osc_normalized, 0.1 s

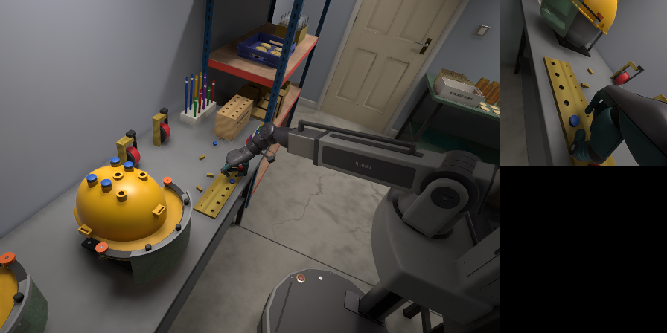R 635 -95 31, 4 3 -100, 76 65 5, 14, tips 17 24 104, 17 71 106, 6 36 86, -8 31 78, -18 32 70. Base. Camera 395 671 782, 18 -74 -65, -91 -38 18

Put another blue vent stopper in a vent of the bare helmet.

[-0.004, 0.010, -0.009, 0.000, 0.000, 0.000, 0.69, 0.000, 0.000, 0.000, 0.000, 0.000, 0.000, 0.000, 0.000, 0.000, 0.000, 0.000, 0.000, 0.000, 0.000, 0.000, 0.000, 0.000, 0.000]
